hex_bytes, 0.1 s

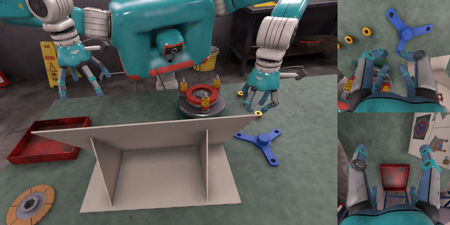R -266 266 465, 0 100 1, -67 1 -74, 126, tips 0 -73 123, 72 0 123, 0 72 123, -72 0 123. L 239 368 442, 1 100 0, 57 0 -82, 37, tips 0 25 123, 25 0 123, 0 -25 123, -25 0 123. Base. Camera 490, -6 64 76, 100 9 0

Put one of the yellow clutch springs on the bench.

8008008008008008000008008008008008008008008008008008008008246E3754800800800B33800800800800800800800800800800800800800800800
